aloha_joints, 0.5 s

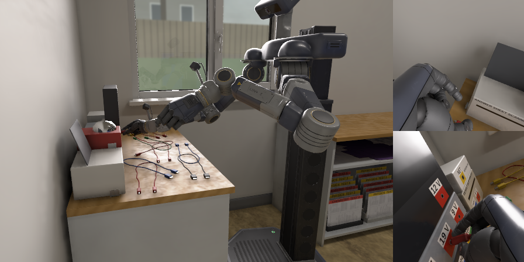R joints 14 48 -62 54 -36 -70 162, 731 -219 862, 92 -1 -39, 4 -99 11, 0, tips 1 44 120, 17 58 126, 6 45 63, -10 42 56, -22 42 51. L joints 75 65 -79 121 33 -70 105, 526 267 999, 56 -47 -68, -65 -76 -1, 18, tips 15 -24 124, 16 -70 125, 6 -43 75, -10 -40 66, -22 -39 60. Torso joints 521. Base. Camera 518 1121 1175, -11 -97 -23, -99 12 0
[1.312, 1.141, -1.374, 2.109, 0.582, -1.217, 1.839, 0.19, 0.015, -0.024, 0.124, 0.016, -0.070, 0.125, 0.006, -0.043, 0.075, -0.010, -0.040, 0.066, -0.022, -0.039, 0.060, 0.237, 0.841, -1.086, 0.945, -0.621, -1.228, 2.830, 0.00, 0.001, 0.044, 0.120, 0.017, 0.058, 0.126, 0.006, 0.045, 0.063, -0.010, 0.042, 0.056, -0.022, 0.042, 0.051, 0.521, 0.000, 0.000, 0.000]

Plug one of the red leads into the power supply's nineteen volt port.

[1.314, 1.141, -1.373, 2.111, 0.583, -1.218, 1.839, 0.19, 0.015, -0.023, 0.124, 0.015, -0.070, 0.125, 0.006, -0.043, 0.075, -0.010, -0.040, 0.066, -0.021, -0.039, 0.060, 0.256, 0.842, -1.112, 0.968, -0.608, -1.240, 2.831, 0.04, 0.013, 0.031, 0.124, 0.015, 0.063, 0.125, 0.006, 0.044, 0.070, -0.010, 0.042, 0.062, -0.021, 0.039, 0.058, 0.520, 0.000, 0.000, 0.002]
